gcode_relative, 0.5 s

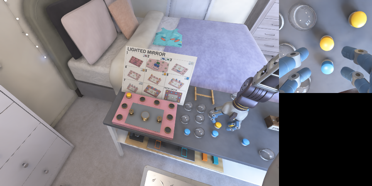R 662 -114 74, 0 0 -100, -35 -94 0, 50, tips 18 -33 146, 18 33 146, -18 33 146, -18 -33 147. Base. Camera 247 211 672, 62 18 -76, 28 -96 0

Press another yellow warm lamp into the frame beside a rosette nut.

G91 G1 X-2.8 Y-2.1 Z-37.5 A0.0 B0.0 C0.0 S39.1
M100 (thumb) 0.1 7.1 -0.3
M100 (index) 0.0 -6.5 0.1
M100 (middle) 0.0 -6.0 0.1
M100 (ring) 0.0 6.6 0.0
